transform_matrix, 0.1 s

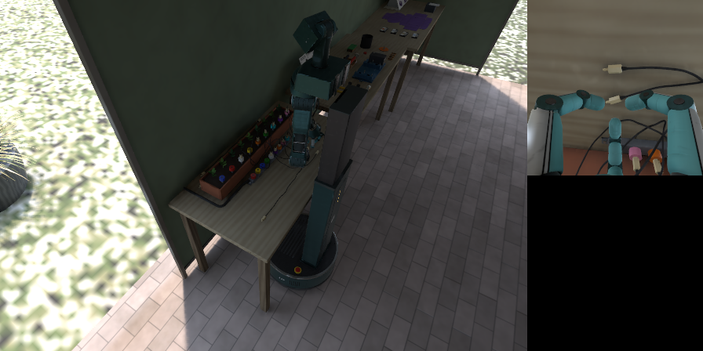R 135 -304 883, 3 -10 -99, 51 86 -7, 33, tips 0 -25 136, 21 12 136, -21 12 137. Base. Camera -397 1081 2154, 37 -57 -73, -85 -53 -1
matrix: -0.860 0.509 0.028 0.135 0.504 0.857 -0.103 -0.304 -0.077 -0.074 -0.994 0.883; gripper: 0.033; thumb: 0.000 -0.025 0.136; index: 0.021 0.012 0.136; middle: -0.021 0.012 0.137
base: 0.000 0.000 0.000

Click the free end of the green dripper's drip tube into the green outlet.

matrix: -0.699 0.715 0.020 0.128 0.710 0.696 -0.107 -0.306 -0.091 -0.061 -0.994 0.884; index: 0.022 0.012 0.136
base: 0.000 0.000 0.001
